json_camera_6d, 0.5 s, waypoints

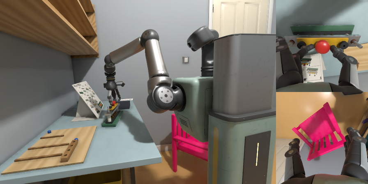R 637 -17 1200, 6 99 15, -96 9 -26, 126, tips 0 -75 145, 23 74 147, 0 74 147, -23 74 147. L -178 67 978, 6 99 15, -16 16 -97, 45, tips 0 32 145, 23 -99 132, 0 -30 147, -23 -103 129. Base. Camera 338, -6 -99 -15
{"right": {"position": [0.637, -0.017, 1.200], "rotation": [0.268, 0.131, -0.955, -0.962, 0.094, -0.257], "gripper": 0.126, "thumb": [0.000, -0.075, 0.145], "index": [0.023, 0.074, 0.147], "middle": [0.000, 0.074, 0.147], "ring": [-0.023, 0.074, 0.147]}, "left": {"position": [-0.178, 0.067, 0.978], "rotation": [0.985, -0.030, -0.170, -0.163, 0.161, -0.973], "gripper": 0.045, "thumb": [0.000, 0.032, 0.145], "index": [0.023, -0.099, 0.132], "middle": [0.000, -0.030, 0.147], "ring": [-0.023, -0.103, 0.129]}, "base": [0.000, 0.000, 0.000]}

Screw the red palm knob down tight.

{"right": {"position": [0.637, -0.017, 1.200], "rotation": [0.268, 0.132, -0.954, -0.962, 0.094, -0.257], "gripper": 0.126, "thumb": [0.000, -0.075, 0.145], "index": [0.023, 0.074, 0.147], "middle": [0.000, 0.074, 0.147], "ring": [-0.023, 0.074, 0.147]}, "left": {"position": [-0.179, 0.067, 0.978], "rotation": [0.964, -0.015, -0.264, -0.259, 0.161, -0.952], "gripper": 0.025, "thumb": [0.000, 0.028, 0.145], "index": [0.023, -0.102, 0.130], "middle": [0.000, -0.024, 0.146], "ring": [-0.023, -0.102, 0.129]}, "base": [0.000, 0.000, 0.000]}
